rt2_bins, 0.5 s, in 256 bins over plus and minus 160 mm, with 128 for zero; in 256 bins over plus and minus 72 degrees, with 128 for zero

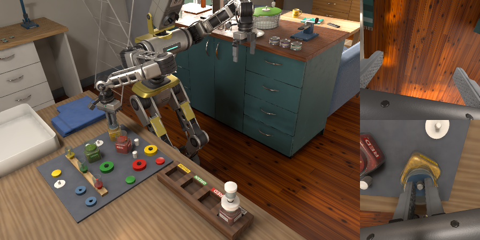R 172 -446 104, -1 0 -100, -94 -33 1, 16. L 475 141 331, 0 0 -100, 0 100 0, 110. Base. Camera 1327 -933 894, -66 51 -56, 65 76 -8

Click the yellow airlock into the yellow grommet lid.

0 128 118 144 128 128 128 207 128 128 128 128 128 128 0 128 128 128
